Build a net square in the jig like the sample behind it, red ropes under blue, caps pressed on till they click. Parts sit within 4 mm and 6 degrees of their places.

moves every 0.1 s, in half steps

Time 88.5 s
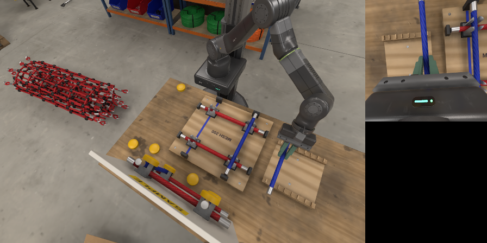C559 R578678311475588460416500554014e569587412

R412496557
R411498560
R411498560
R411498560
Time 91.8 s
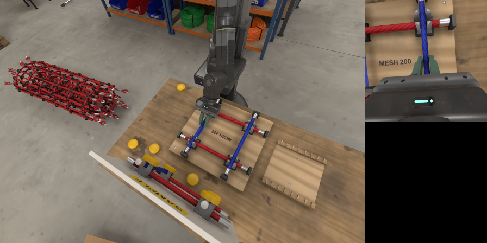C559 R504691358475588461416500554028e533568436

hold
hold
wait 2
R501484506
R503468508
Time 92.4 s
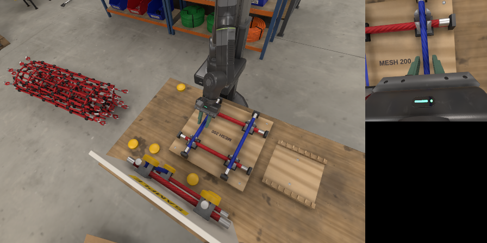C559 R504690359475588461416500554032e533567438

R505450511
R504438514
R493440509
R478452499500500500540
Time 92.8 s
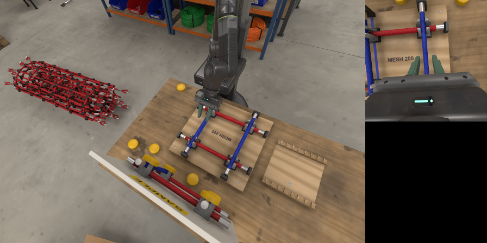C559 R504678361475588461416500554032e534564449

R454468486500500500540
R435484476498500500540
R417494468498500500540
R409498463498502502500
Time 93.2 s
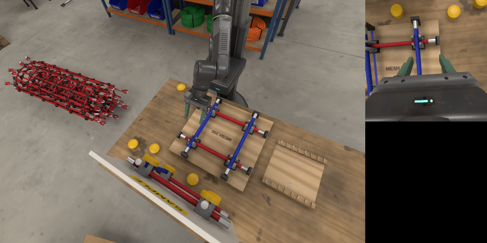C559 R490673356475588460415501553072e531565446

R405498462
R405500462498500502500
R405504462496500502500
R407512463496502502500
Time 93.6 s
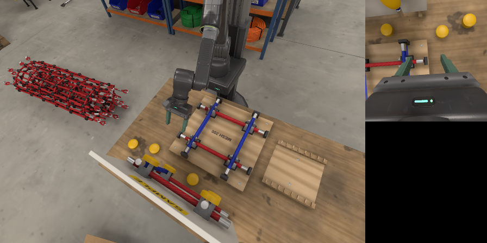C559 R469674347474587459416500554075e522569436

R411526465496502502500
R415540466
R426550471498502502500
R438552475498502502500
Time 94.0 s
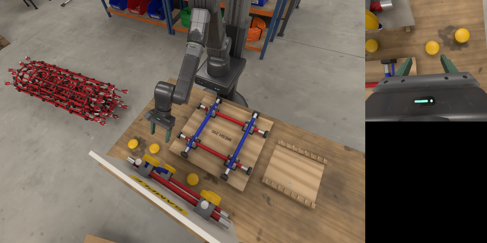C559 R450683339473587458416500555075e511577423

R456542483496500502500
R470532490
R483518494
R492510497
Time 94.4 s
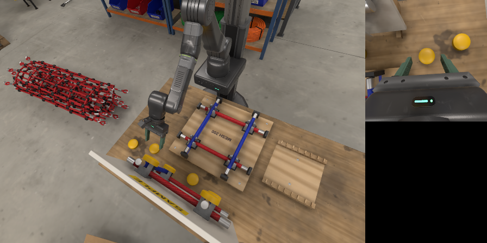C559 R443691336472586457416500555075e506582417

hold
hold
hold
R498508498
R495520495500502502500
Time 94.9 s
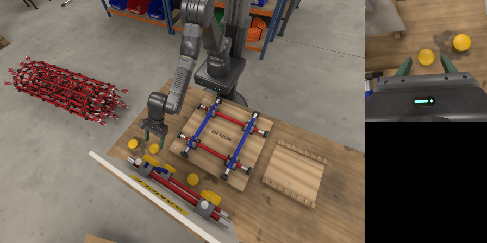C559 R442692336472586457416500555075e505583416

R493530493
R495532493
R495528495
R498518496
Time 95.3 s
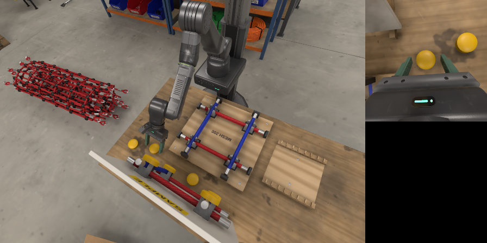C559 R441699334471585457417500556075e503587412

R498510500
hold
hold
R502498502500500500460
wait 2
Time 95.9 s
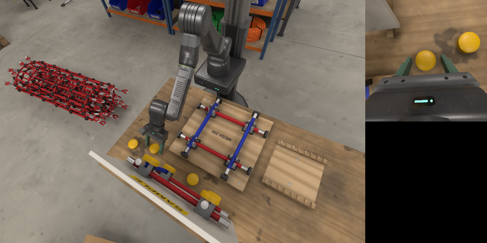C559 R441700333471585457417500556075e502588411

hold
hold
hold
hold
hold
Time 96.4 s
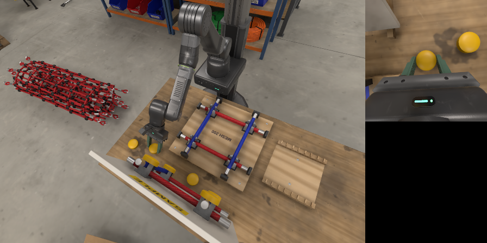C559 R441700333471586457417500556052e502588411

R500484500
R500468500498498500500
R502446502498496500500
R504430501500496500500
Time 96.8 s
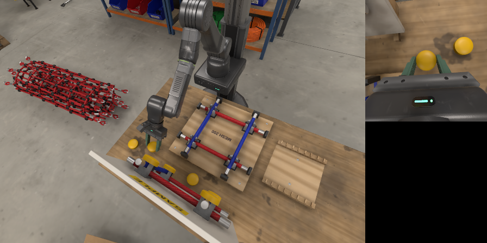C559 R441692333472585456416500554052e504585414

R514420502500496500500
R529422504500494500500
R549436506500494500500
R567456506500494498500
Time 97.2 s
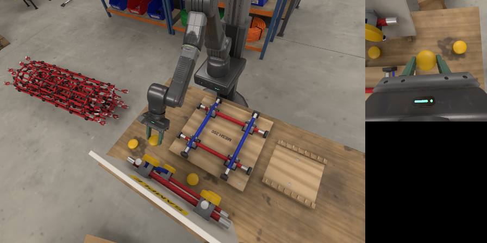C559 R449677334473585455414500550052e510578422

R584476508500494498500
R596490510500494500500
R602496511500494500500
R602498509500492500500
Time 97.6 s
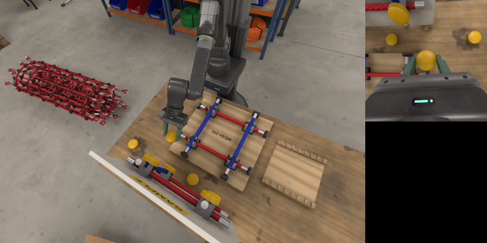C559 R470674336476585454411500546052e520572429

R596498510500492500500
R588500509500494500500
R571508507500496498500
R551516506500496498500
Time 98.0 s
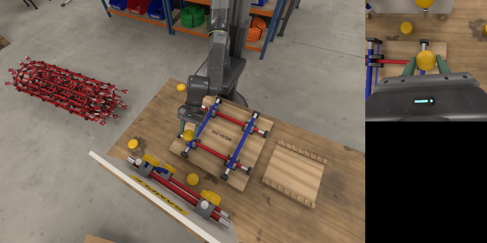C559 R488676337478585453410500543052e527570433

R529524504500496500500
R513528504
R504522501500498500500
R500512502
